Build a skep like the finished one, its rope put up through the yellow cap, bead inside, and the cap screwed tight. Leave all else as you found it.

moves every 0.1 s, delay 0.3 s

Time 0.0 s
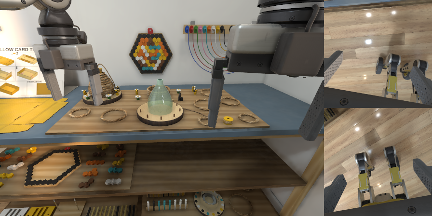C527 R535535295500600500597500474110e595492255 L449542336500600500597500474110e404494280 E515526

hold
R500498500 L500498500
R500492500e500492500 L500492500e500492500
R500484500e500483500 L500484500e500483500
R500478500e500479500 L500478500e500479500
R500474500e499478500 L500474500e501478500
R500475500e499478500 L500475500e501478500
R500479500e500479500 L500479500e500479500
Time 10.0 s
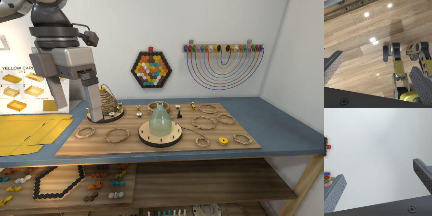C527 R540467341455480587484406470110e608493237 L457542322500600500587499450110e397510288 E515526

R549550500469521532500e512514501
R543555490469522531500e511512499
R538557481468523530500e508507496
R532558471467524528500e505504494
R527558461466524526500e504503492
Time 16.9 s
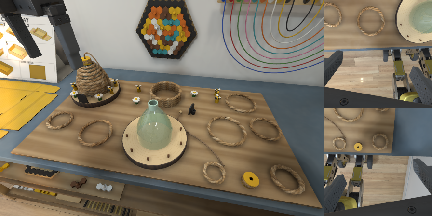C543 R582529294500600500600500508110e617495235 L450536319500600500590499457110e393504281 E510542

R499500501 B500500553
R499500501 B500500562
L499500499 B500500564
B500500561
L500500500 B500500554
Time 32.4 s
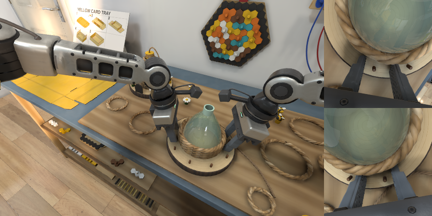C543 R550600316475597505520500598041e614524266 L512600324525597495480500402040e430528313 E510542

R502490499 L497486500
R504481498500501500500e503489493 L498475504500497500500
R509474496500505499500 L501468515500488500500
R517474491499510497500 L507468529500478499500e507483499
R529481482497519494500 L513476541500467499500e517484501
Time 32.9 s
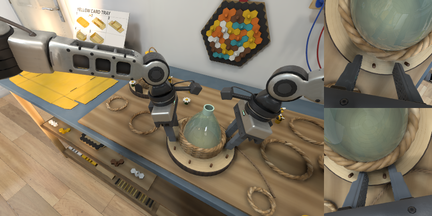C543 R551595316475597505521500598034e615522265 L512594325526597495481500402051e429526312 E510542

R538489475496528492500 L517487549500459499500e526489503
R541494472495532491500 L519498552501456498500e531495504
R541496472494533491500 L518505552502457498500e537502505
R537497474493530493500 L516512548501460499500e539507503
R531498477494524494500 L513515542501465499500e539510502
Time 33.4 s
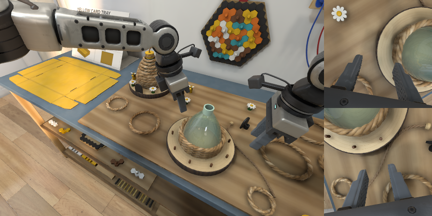C543 R565586307486599508553500585034e621517253 L518583344526596510536500407051e435519313 E510542

R522499483495517496500 L510513531502473499500
R514499489496511498500 L506509520502483500500
R507500495498506499500 L503505509501492500500
R502500499
hold
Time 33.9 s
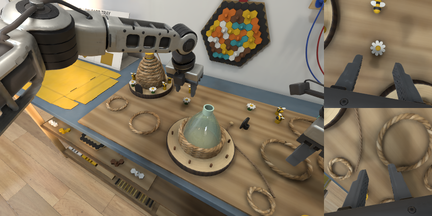C543 R581585295499600501585500553034e627518239 L525589366516595526585500447051e455523314 E510542

hold
R497510505 L501508501
R495520510 L503515503
R494527512e496510519 L504520504
R494530511 L503519505
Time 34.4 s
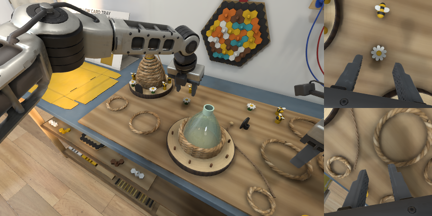C543 R582585294500600500586500550034e627519238 L526590368515595527587500451051e458524314 E510542

R496529507 L503518505
R498525503 L503516504
R500520501 L502514503
R500516500 L501512503
R500509500 L501507502
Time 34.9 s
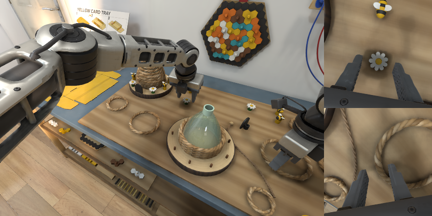C543 R580600299500600500586500550034e625523247 L527600370515595527587500450051e462531314 E510542

R500503500
hold
hold
R500500500500500500473 L500499501500500500472
hold
L500500500
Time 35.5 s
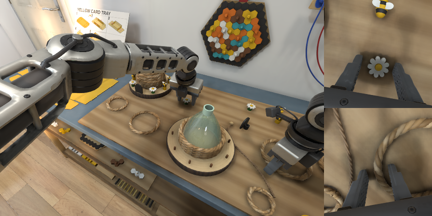C543 R580606299500600500586500550034e625525249 L528604371515595527587500450051e464534313 E510542

hold
R500492500 L500498500
R499479500 L500493500500500500492
R493465502 L500486500
R482455504e493479507 L499481500e499486499
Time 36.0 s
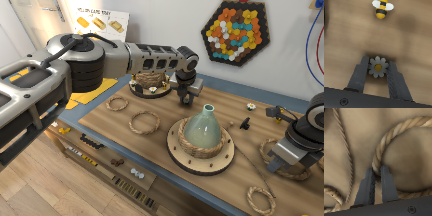C543 R580606299500600500586500550011e625525248 L528604371515595527587500450031e464534313 E510542

R469450506e486473516 L493480499
R460449508e480471523 L484482498
R454451509e475471527 L475487498
R451453510e469470529 L470493499
R446460512e463473531 L468498498
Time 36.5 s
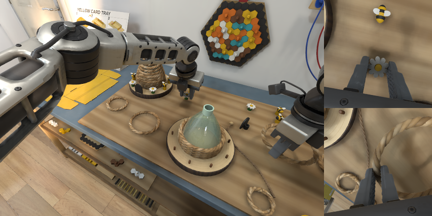C543 R572586301500600500586500550011e622517251 L527596371515595527587500450031e462529314 E510542

R441470513500500500500e456476533 L469500498
R438483513e452483534 L473500499
R438494513e451490532 L478500499
R447501511e456496526 L483501499
R462503508e468499517 L488500499
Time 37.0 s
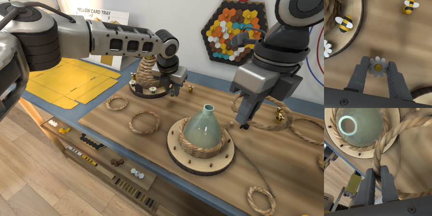C543 R543563307500600500586500550011e603501268 L511593370515595527587500450031e445523314 E510542

R478503505 L493500499
R491501502
L499500500
hold
hold
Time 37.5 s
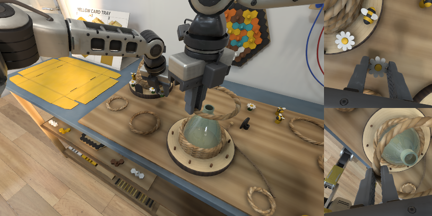C543 R519562312500600500586500550011e583499280 L502593369515595527587500450031e437522314 E510542

hold
R500512500
R499525499
R498534498
R497537498e496513508
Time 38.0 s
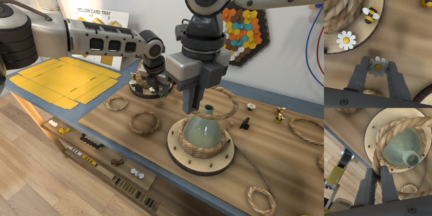C543 R518563312500600500586500550011e582499280 L502593369515595527587500450031e437523314 E510542

R497534499e496511507
R498527499
R500521499
R500516500
R500508500
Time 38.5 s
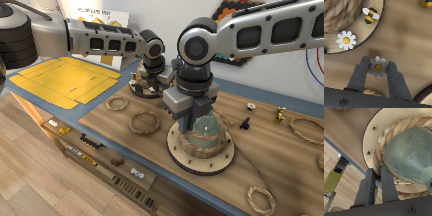C543 R517582311500600500586500551011e581506285 L502593369515595527587500450031e437522314 E510542

hold
hold
R499501500500500501510
R499501500500500501505
hold
hold
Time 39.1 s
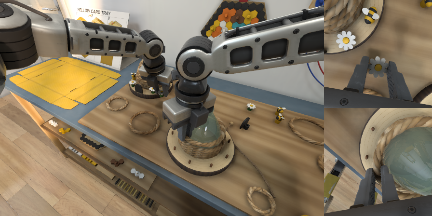C543 R517586311501600500586499550012e580508286 L502593369515595527587500450031e437522314 E510542

R500497500 L501499499
R499486499 L501497495500502500500
R498472499 L502495489500504500500
R500455499500502500500e502479489 L502493483500505500500
R506446500500504500500e506475484 L503491479500506500500
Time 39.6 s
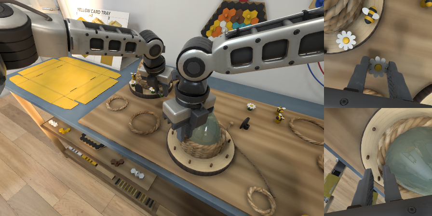C543 R517586311500600500586500550017e580508286 L502593369515595527587500450031e437522314 E510542

R528455503500505500500e522483480 L505488474500508500500
R551472507499506500500e537494477 L506486469500509500500
R564486509499506500500e544502475 L506485467499510500500
R567495509500506500500e543508474 L506485465499511500500
R567500509500506499500e539511474 L506486465500511500500
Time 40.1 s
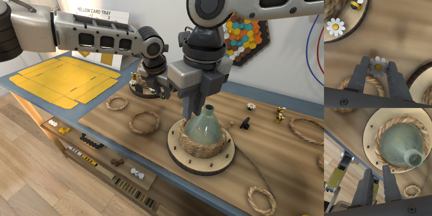C543 R522563312500600501589500546017e586499279 L504588359518595525581500441031e433518312 E510542

R567501509500505499500e534513474 L506487465500511500500
R567502509500505500500e530513474 L506489464499511500500
R567504509500506500500e525514477 L506492463499512501500
R566510509500506499500e521515480 L506498462500513500500
R564518509500505499500e517516484 L506505463500513500500
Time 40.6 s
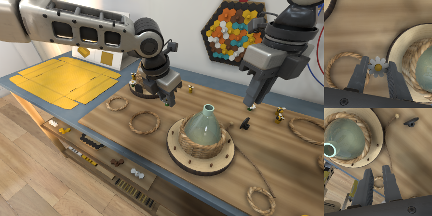C543 R558560316500600500593500536017e608503264 L507580340523595521567500426031e427512309 E510542

R561526509500505499500e514518488 L506514469500511500500
R558533509500506499500e511519492 L505520474499510500500
R553537508500505499500e508517495 L503520480499508500500
R546536506500505499500 L502516485500506500500
R534528505 L502512488500505500500
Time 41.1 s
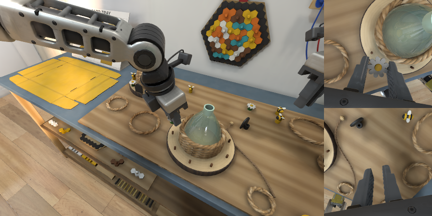C543 R594567321499600500597501526017e619512253 L510581320527595516549501413031e426510308 E510542

R523519504501502500500 L502509492500504500500
R512509502 L501505496
hold
hold
hold
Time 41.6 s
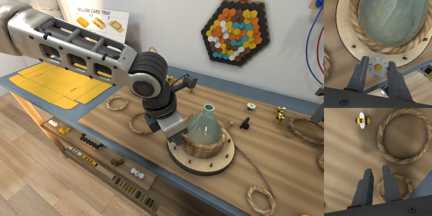C543 R616584324500600500598500519017e622520252 L512589312528595512538500408031e428514309 E510542

hold
hold
R499510506500500500517 L500505500
R498520511 L500510500
R498528514 L500511500
R498530513 L500509500
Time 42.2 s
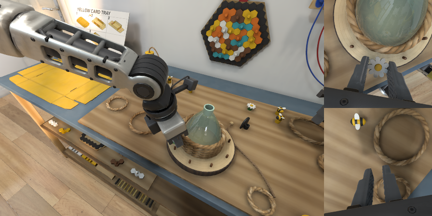C543 R617585324500600500598500518017e622521252 L512589312529595512538500407031e428514310 E510542

R499528508 L500507500
R499524504 L500506500
R500521501e497504506 L500505500
R500517500e498503504 L500504500
R500509500 L500503500
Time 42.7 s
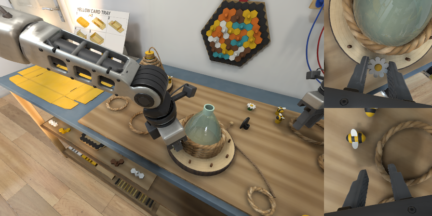C543 R617599330500600500598500518034e619527260 L512594312529595512538500407031e429517311 E510542

R500503500
L500500500
hold
R500500500500500500474 L500500500
L500504500
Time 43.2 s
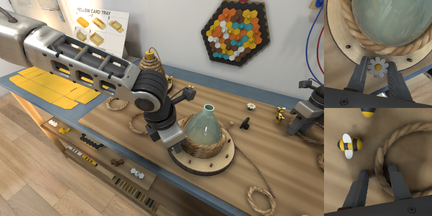C543 R616606330500600500598500518034e618529261 L512596312529595512538500407031e429518311 E510542

L500508500
L500506500
hold
hold
hold
hold
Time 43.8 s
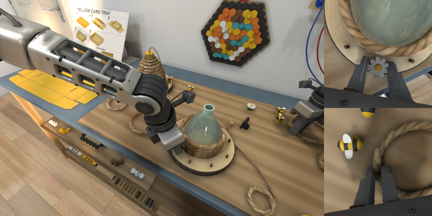C543 R616606330500600500598500518012e618529261 L512598312529595512538500407031e430519311 E510542

L500500500500500500510
hold
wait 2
R500493500 L499497500
R500479500 L498491500e498491497
R490468498 L497483499
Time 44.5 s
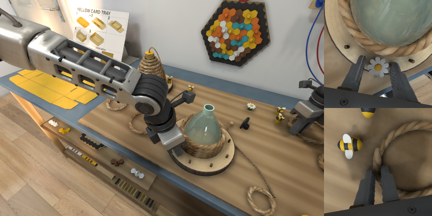C543 R616606330500600500598500518012e618529261 L512598312529595512538500407041e430519311 E510542

R472463496 L496479497
R456463494499499500500 L491477500499498501500
R444467492499498500500e494479502 L484477506499495502500
R439471491e491480506 L477483514498491504500
R438471491500499500500e488481509 L471492522497487505500
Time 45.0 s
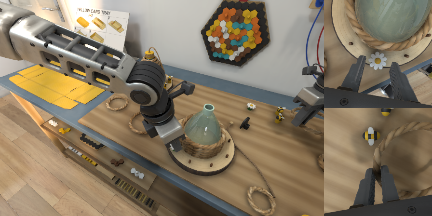C543 R608591329500600501598500518012e619523259 L510591311528595512538500408041e427515310 E510542

R438471491500498500500e484481513 L469498528496485506500
R438471490e481481515 L468500529496484507500
R438472491500498501500e477480517 L468501529495484507500
R438473491e473480518 L468501529495484506500
R437476491499498500500e468480519 L468501528495484506500
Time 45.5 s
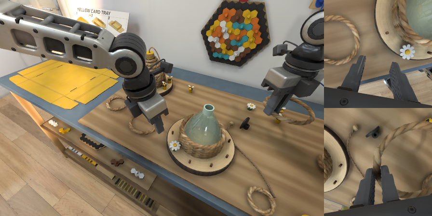C543 R575575324501600500598499522012e614513263 L496585322517598512558499418041e418511305 E510542

R435480491e464482520 L469500527495484505500
R435486491500499501500e462486520 L473499524495486504500
R438495491500498501500e461491519 L477500520496489504500
R448501492e464495516 L483500515497491503500
R461502494 L488500511498493502500
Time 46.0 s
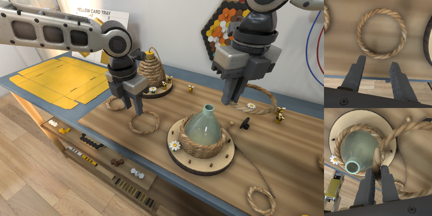C543 R539562319501600500597499524012e597502273 L478585337504600505580500439041e414513303 E510542

R478502497 L493500507498496501500
R491501499 L497500503
hold
L500500500
hold
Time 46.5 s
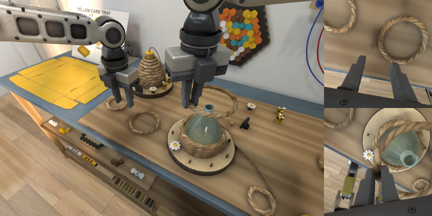C543 R518562316500600500597500526012e580499281 L471585344500600500587500450041e414514304 E510542

R501506500 L502505503500500500494
R500516499 L504515507
R499526499 L506524510
R497532499 L507529511
R496533499e495510507 L506530510e513512509
R497528500 L504527506
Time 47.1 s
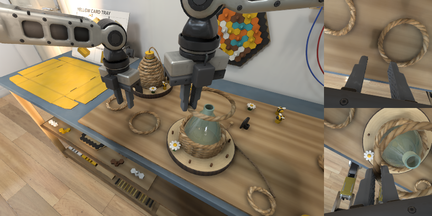C543 R517565316500600500597500526012e580500282 L472587346500600500587500450035e415515305 E510542

R499521500 L502522502
R500517500 L500519500
R500511499 L499514500
L500506500
hold
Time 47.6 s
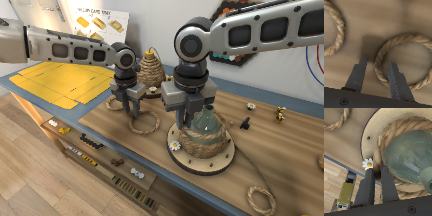C543 R516581316500600500597500526012e579506285 L475602349500600499587500450035e420522309 E510542

R499501500
hold
R499500500500500501510 L500500500500500500473
R499500500500499501505
R501500500500500500500
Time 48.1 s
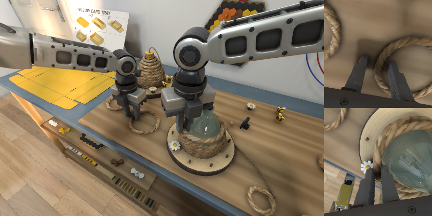C543 R516584316501600500597499526012e578507286 L474606349500600500587500450035e421524310 E510542

hold
hold
hold
R500493499 L500495500
R499480498 L500487500
R506476486 L501478499
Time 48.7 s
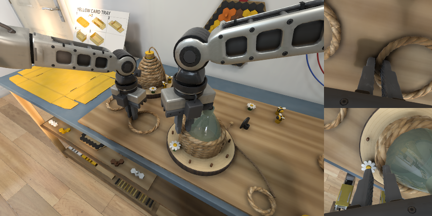C543 R516584315500600500596500526017e578507286 L474606349500600500587500450012e421524310 E510542

R520484468500501500500e526483481 L504471498
R538494462e540487474 L510465495e502481497
R554501470500502500500e551497469 L516462491e507479497
R563506480e555507464 L521461490e510480498
R566508486499501500500e553513459 L525461488e513481498
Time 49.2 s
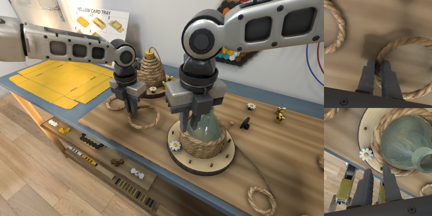C543 R520576308500600500597500526017e584502281 L475597349500600500587500450012e420520308 E510542

R567507489499501500500e549517455 L527462487e515481498
R568507491500502499500e545521451 L529463486e518481498
R568508492500502499500e538523449 L531465485
R568508491e531525448 L534470483
R568507491500501499500e526530448 L537478481
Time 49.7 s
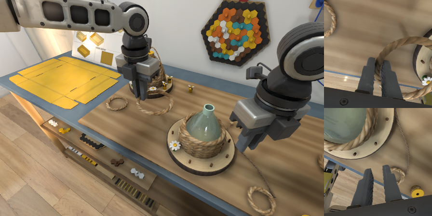C543 R553578297499600500597501523017e613506260 L487576343500600500587500450012e426509307 E510542

R569507492500502499500e520536451 L540487480
R567508492e513532456 L539495481
R564508491499501499500 L534500483
R554506493499501499500 L527501486
R540505495 L520502490
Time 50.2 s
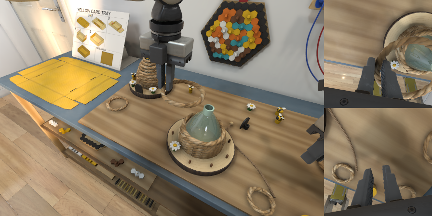C543 R589582292499600501598501520017e629522231 L506562333500600500587500450012e440501307 E510542

R524503497500501499500 L512502495
R511501499
hold
R500500500
L500500500
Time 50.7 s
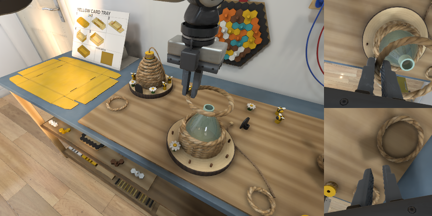C543 R615585288499600500598501518017e631531218 L520562326500600500587500450012e451501307 E510542

R500505503500500500517 L500505500
R499514508 L499514500
R498524512 L498523501
R498529514 L497529502
R499529511 L497530501e500509504
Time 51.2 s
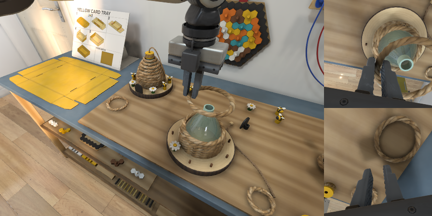C543 R615586289500600500598500518034e631530220 L520564326500600500587500450012e451502308 E510542

R499527506 L498525501
R500522502 L499518500
R500519500 L499515500
R500513500e500505503 L499510500
R500506500e500505502 L500504500
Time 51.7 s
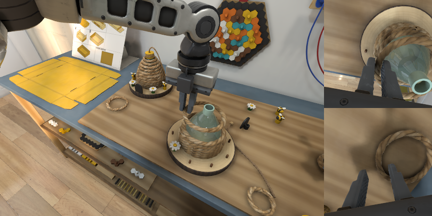C543 R614601295500600500598500518034e631530227 L519578327500600500587500450012e451507310 E510542

Re500503500
hold
hold
R500499500500500500473 L500500500500500501510
L500500500500500501505
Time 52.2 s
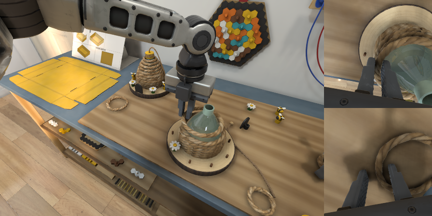C543 R614606295500600500598500518034e631532227 L519581327501600500587499450012e451509310 E510542

hold
hold
R500493500 L499495501
R500480501 L498487501
R490469503 L492482505
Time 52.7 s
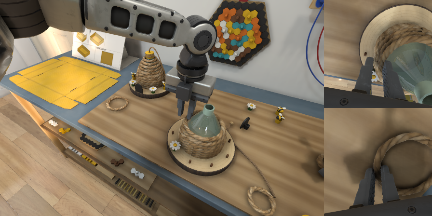C543 R614606295500600500598500518012e631532227 L519581327500600500587500450017e451508310 E510542

R474464505500499500500 L481484513
R459464509 L470493520
R447467512499499500500 L462502525e471502499
R442470514499498500500 L458509528500500500500e470505499
R441471514500498500500 L457510529e471508499
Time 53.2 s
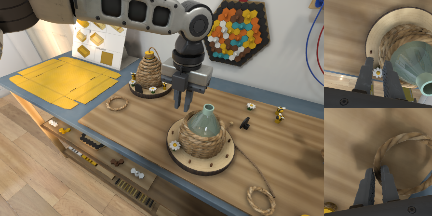C543 R609594296500600500598500518012e630530228 L514575330499600500587500450017e447506310 E510542

R441472513 L457510528e473510498
R441472513500498501500e475474541 L458510527e476510497
R440472514e470473541 L458510528e478510497
R440472515500498501500e465475540 L458510528e481510498
R439475514 L458510528e484511498
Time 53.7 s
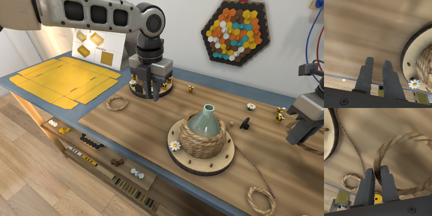C543 R578577303501600500598499521012e624518248 L492579345500600499587500450017e431510309 E510542

R438479514501498500500 L458510528e486510497
R438487514 L461509526501500500500
R440496514500499501500 L465508523
R450501512500499501500 L473506518
R464502509 L481504513
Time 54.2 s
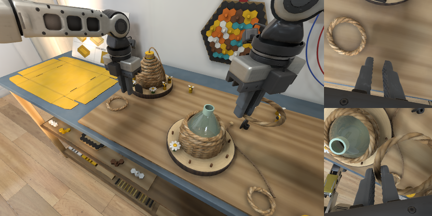C543 R541562312501600500597499525012e598504274 L466585362500600500587500450017e420517308 E510542

R479502505500499500500e481498508 L489502508
R492501502
hold
hold
hold
